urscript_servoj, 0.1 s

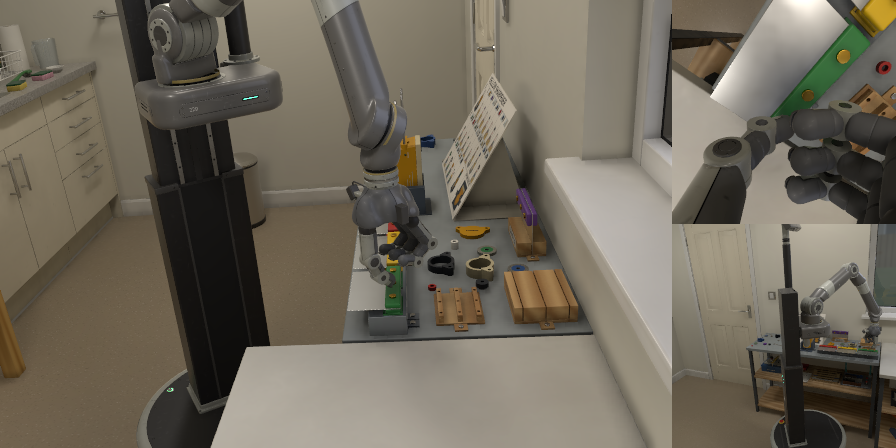R joints -27 55 -12 98 12 34 -102, 592 166 870, 0 0 -100, -8 100 0, 0, tips 0 -1 177, 30 14 132, 0 15 132, -30 14 132. Torso joints 897. Base. Camera 1582 -363 1457, -84 37 -39, 44 89 -10
servoj([-0.4649, 0.9639, -0.2100, 1.7054, 0.2121, 0.5866, -1.7782])
rq_move(255)
set_thumb([0.000, -0.001, 0.177])
set_index([0.030, 0.014, 0.132])
set_middle([0.000, 0.015, 0.132])
set_ring([-0.030, 0.014, 0.132])
set_torso([0.897])
set_base([0.000, 0.000, 0.0000])

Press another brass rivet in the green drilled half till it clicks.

servoj([-0.5143, 0.9531, -0.2212, 1.7605, 0.2668, 0.5441, -1.7718])
set_thumb([0.000, 0.000, 0.176])
set_base([0.000, 0.000, -0.0002])
